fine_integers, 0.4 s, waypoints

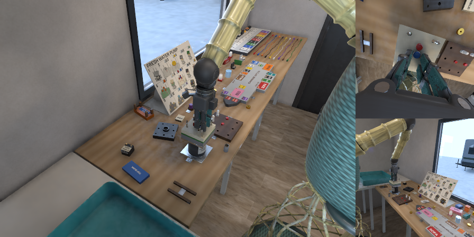R 554 89 171, -1 -1 -100, 9 -100 1, 23. Base. Camera 193 676 744, 50 -60 -63, -77 -64 0
55404,8926,17148,31320,1449,-122,2252,0,0,0

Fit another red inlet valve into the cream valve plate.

55397,7543,22142,31331,1586,-103,2253,-2,0,-1
